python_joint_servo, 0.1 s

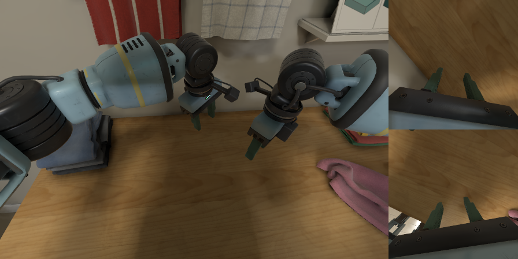R joints 113 42 -83 108 -89 89 21, 488 -158 159, 2 12 -99, 71 -71 -7, 49. L joints 114 6 -83 68 81 -85 -73, 596 -30 160, 16 -13 -98, -69 69 -20, 50. Torso joints 412. Base. Head 0 45. Camera 192 1 521, 71 0 -71, 0 -100 0
right.servo_j([1.973, 0.725, -1.441, 1.877, -1.549, 1.554, 0.368])
right.gripper.move(0.049)
left.servo_j([1.992, 0.097, -1.452, 1.193, 1.419, -1.475, -1.268])
left.gripper.move(0.050)
torso.move(0.412)
base.move(0.000, 0.000, 0.000)
head.move(-0.001, 0.784)

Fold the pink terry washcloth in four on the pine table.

right.servo_j([1.972, 0.727, -1.440, 1.878, -1.549, 1.554, 0.367])
left.servo_j([1.992, 0.095, -1.452, 1.192, 1.418, -1.476, -1.267])
base.move(-0.012, -0.031, -0.038)
